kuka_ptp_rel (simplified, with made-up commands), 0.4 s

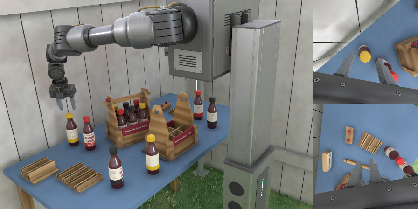R joints 102 44 -120 105 -67 3 26, 501 -340 282, 0 0 -100, -84 -55 0, 18. L joints 84 22 -112 50 -53 16 72, 694 266 206, 16 -20 -97, -79 -61 0, 52. Torso joints 924. Base. Camera -541 1003 741, 62 -69 -37, -76 -65 -5

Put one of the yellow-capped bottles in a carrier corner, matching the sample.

R: PTP_REL {A1 0.01, A2 -0.02, A3 0.01, A4 0.05, A5 -0.02, A6 -0.01, A7 0.06}
L: PTP_REL {A1 -0.05, A2 -0.16, A3 -0.01, A4 -0.22, A5 0.01, A6 0.07, A7 -0.02}
